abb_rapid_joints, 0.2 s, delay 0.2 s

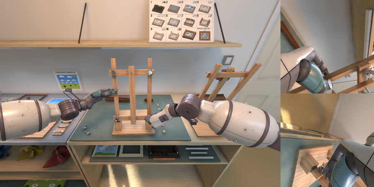R joints 89 53 -72 117 76 -41 -91, 726 -67 994, 83 26 -48, -46 81 -36, 0, tips 29 55 100, 27 56 152, 9 55 93. L joints 110 61 -104 100 -126 -21 -43, 798 154 1120, 6 -98 20, -96 0 27, 1, tips 22 -43 153, 24 -73 154, 9 -56 78. Torso joints 460. Base. Head 0 30. Camera 217 0 1443, 87 0 -50, 0 -100 0
T_ROB_R: MoveAbsJ [89.5,53.3,-71.9,116.7,75.9,-41.2,-90.6], vmax, fine, tool0;
T_ROB_R: g_MoveTo 0.0;
T_ROB_R: Set_thumb [29.3,54.8,99.6];
T_ROB_R: Set_index [26.5,55.7,152.0];
T_ROB_R: Set_middle [8.6,54.5,92.9];
T_ROB_L: MoveAbsJ [109.8,60.7,-104.5,100.3,-125.8,-21.0,-42.5], vmax, fine, tool0;
T_ROB_L: g_MoveTo 0.8;
T_ROB_L: Set_thumb [22.5,-43.5,153.1];
T_ROB_L: Set_index [24.3,-73.5,154.4];
T_ROB_L: Set_middle [8.9,-55.9,78.2];
Set_torso [460.0];
Set_base [0.0,0.0,0.0];
Set_head [0.1,30.1];

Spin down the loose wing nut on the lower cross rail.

T_ROB_R: MoveAbsJ [87.5,54.7,-72.3,116.9,75.5,-39.4,-92.1], vmax, fine, tool0;
T_ROB_R: Set_thumb [29.4,54.9,99.2];
T_ROB_R: Set_index [27.5,48.7,149.0];
T_ROB_R: Set_middle [8.7,54.0,93.0];
T_ROB_L: MoveAbsJ [109.8,60.7,-104.6,100.2,-126.0,-21.1,-42.4], vmax, fine, tool0;
T_ROB_L: g_MoveTo 0.0;
T_ROB_L: Set_thumb [24.5,-66.5,144.3];
T_ROB_L: Set_index [27.9,-50.7,145.9];
T_ROB_L: Set_middle [8.8,-55.9,78.1];
